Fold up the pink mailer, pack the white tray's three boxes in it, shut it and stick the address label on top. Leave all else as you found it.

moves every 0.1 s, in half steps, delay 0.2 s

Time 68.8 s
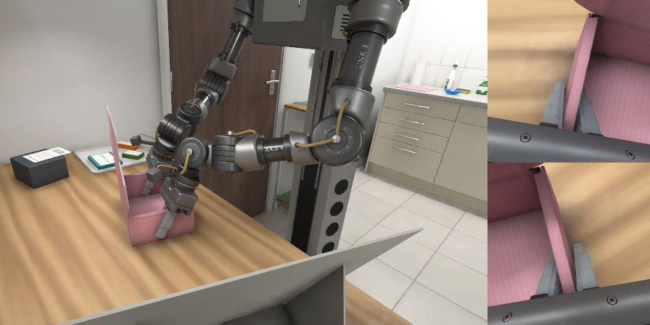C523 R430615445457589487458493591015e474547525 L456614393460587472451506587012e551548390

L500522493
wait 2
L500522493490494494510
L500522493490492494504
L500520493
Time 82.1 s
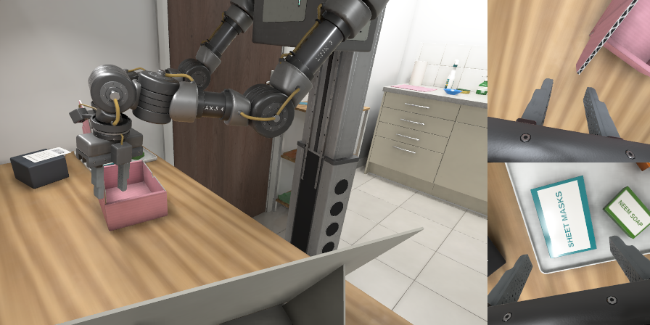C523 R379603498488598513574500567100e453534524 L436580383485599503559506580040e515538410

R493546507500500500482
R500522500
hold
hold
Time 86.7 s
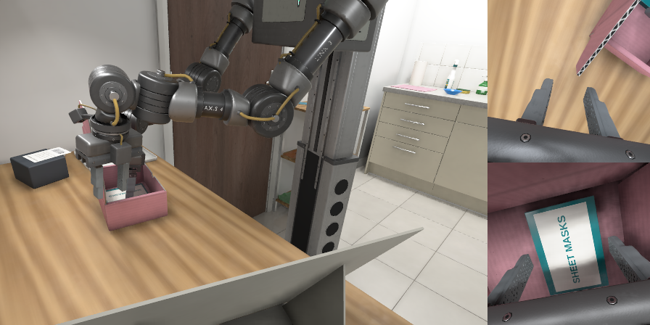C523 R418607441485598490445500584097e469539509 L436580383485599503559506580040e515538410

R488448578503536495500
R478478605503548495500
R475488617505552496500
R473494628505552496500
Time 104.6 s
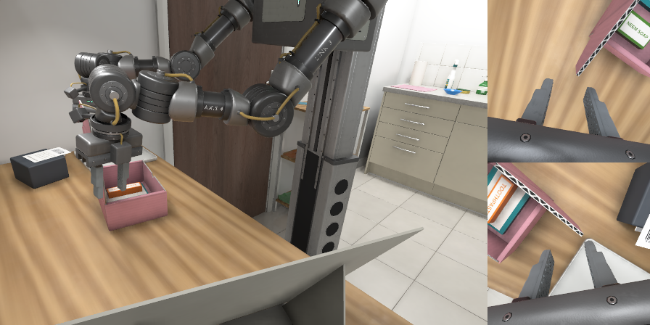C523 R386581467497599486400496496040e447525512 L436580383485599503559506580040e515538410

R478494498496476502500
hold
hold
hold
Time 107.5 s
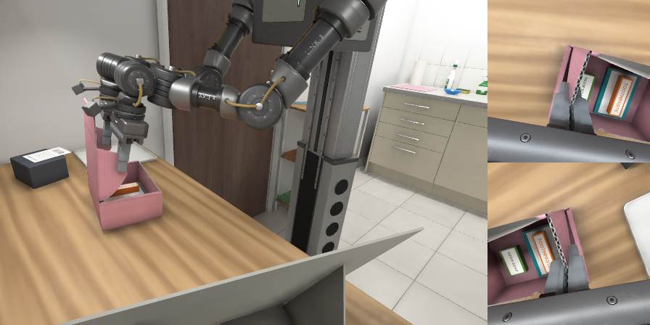C523 R403580452480597488450500587002e468539509 L431580409481597486441500581002e514538415

R514516511484502525500 L514516511482500524500e547530497
R522526517474500540500 L524528518472500539500e578546497
R529530518470500547500 L530534519468500546500e589550502
R528536516469500549500e467504678 L528538520467500548500e591546506
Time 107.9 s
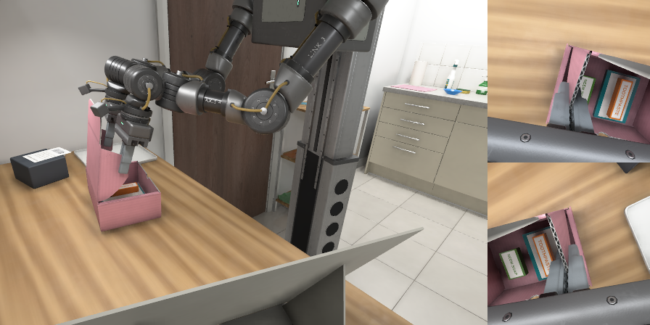C523 R405582453467592480451501587002e472545521 L433582410468592478441499581002e521542414

R525542513468500546500e453482651 L522542517468500546500
R520548510470498547500e462476604 L516544512468500546500
R515546510470498547500 L513546509468500546500
R512536508477498540500 L510536506473502538514
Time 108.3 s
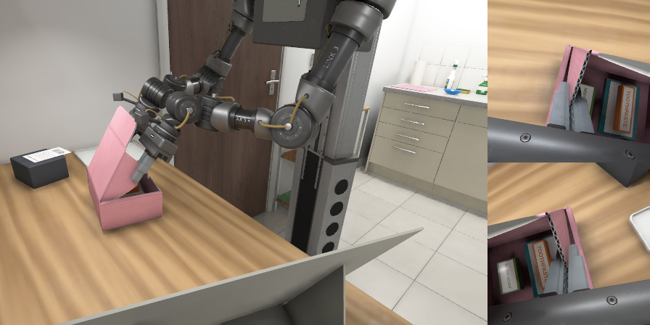C523 R409589455444575465450504587002e468545544 L437588413445575463441497581002e534548415

R508518505487500525500 L506518506483502522500
R502504501 L501504503
hold
hold
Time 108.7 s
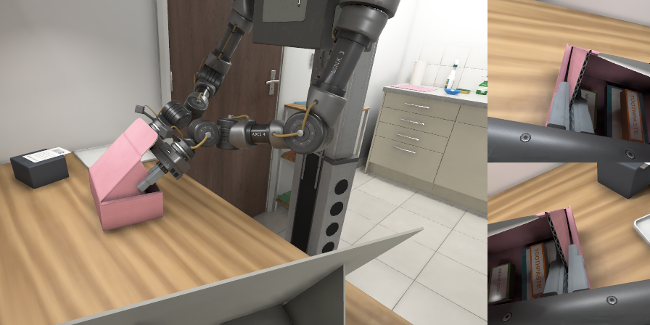C523 R411594457430556456449504586002e467544552 L439594414431556454443496582009e543552418

hold
L519486512
L546462532
L566448545497512493516
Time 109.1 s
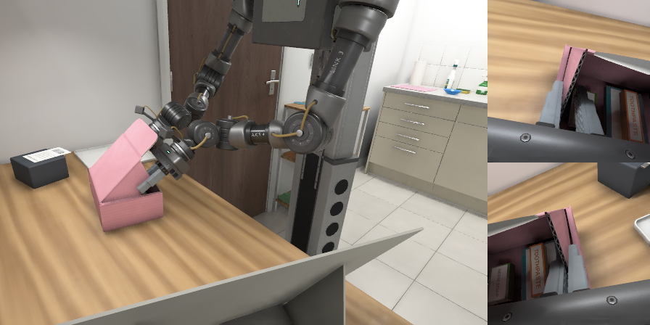C523 R411595456430557456449503586002e468544551 L438594414431556454443497582016e543552418

L566450542489536484500e551508457
L553460539480560475500e547502423
L535468539474572469500e531492408
L518468550470578469500e507486414
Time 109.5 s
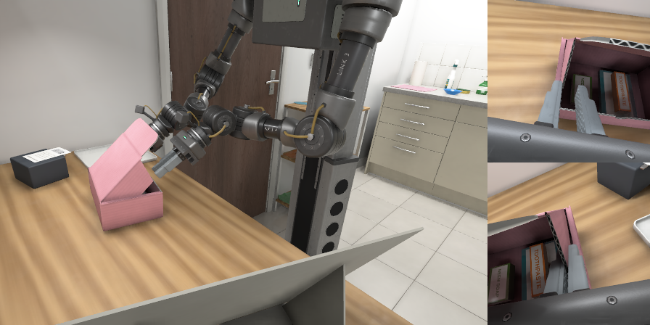C523 R411594457430557456449503586002e468544551 L451585422428560464460506591032e552553412

L505466558465582473500
R499500502 L498462565462582478500
L494458565460578484500
L491452563459574493500
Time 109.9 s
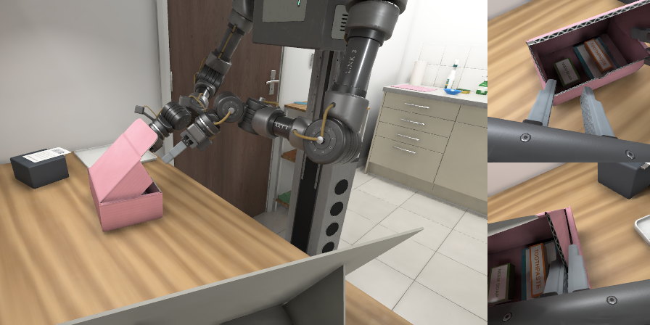C523 R411594456430557456449503586002e468544551 L453578432427567488511529595032e551550398

L487448558461572501500
L481446552465566511500
L476446541468560520500
L468448534472554525500
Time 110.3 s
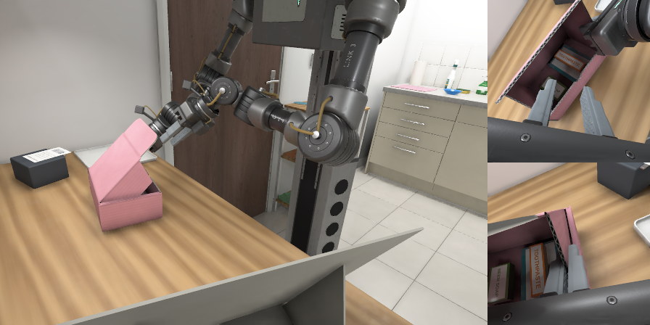C523 R411594456430557456449503586002e468544551 L450569443426567504550550571032e547547391

L463454521477546525500
L459462512480536523500
L458470506486528522500
L468480506490518515500
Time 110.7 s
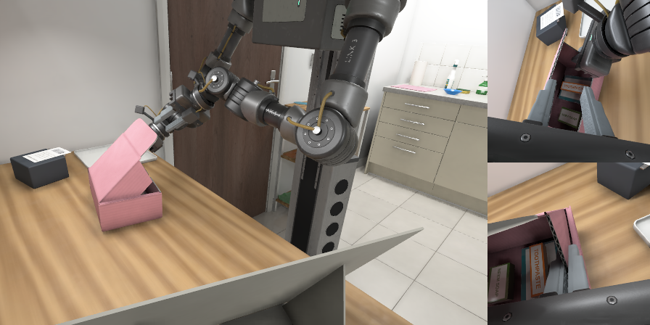C523 R411594457430557457449503586002e468544551 L444561448419556518558569544032e543544385

hold
L496498500499504502500
L500500500
hold
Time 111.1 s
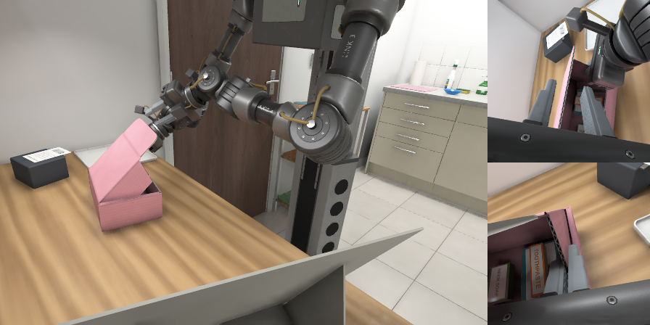C523 R411594457430557457449503586002e468544551 L440558449417551523556574536032e540542383

hold
L476512504502500497500
L454522509504502493492
L446526510504502493500
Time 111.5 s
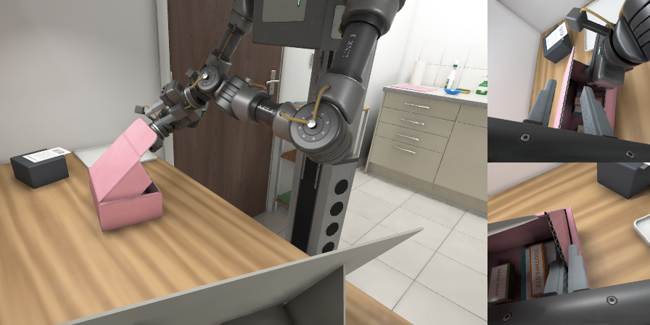C523 R411594457430557457449503586002e468544551 L439559449418552523557574537032e540541383

L457524511
L477516507
L492506502500500500492
hold
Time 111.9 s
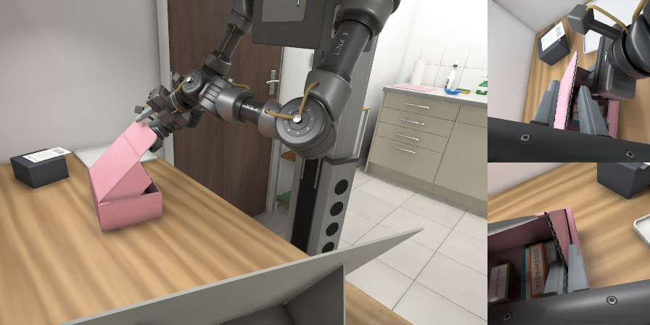C523 R411594456430557457449503586002e468544551 L430563451420554525559571537024e533541386

L502498501500500500493
hold
L500500500500500500497
hold
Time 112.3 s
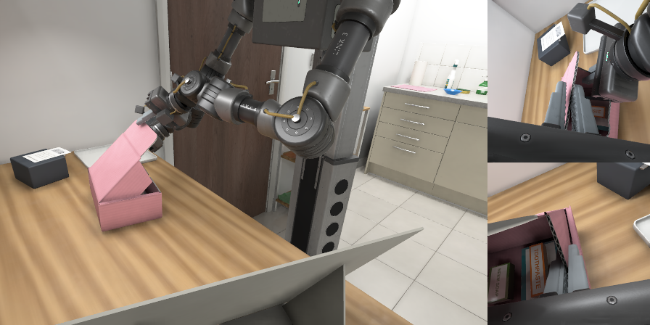C523 R411594457430557457449503586002e468544551 L430563451420554525559571537009e533541386

R500500500499500502514 L500500500500500500497
hold
hold
hold
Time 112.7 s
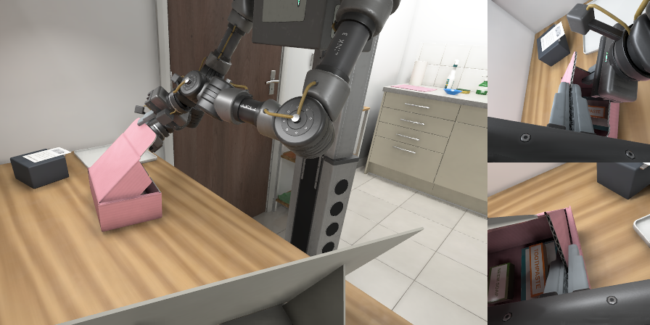C523 R411594457430557457449503586015e468544551 L430563451420554525559571537002e533541386

R505496503
R530474519
R556452543e507496552
R555444571
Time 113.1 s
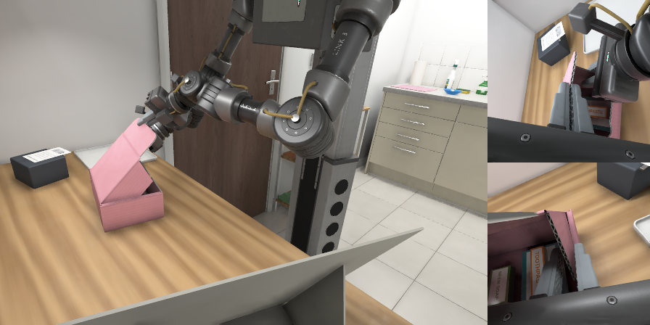C523 R412593457430556457449503586016e468544552 L430563451420554525559571537002e533541387

R530446583503498499493
R488446556525494502500
R456442512549490505500 L500500500
R440446471568484505500
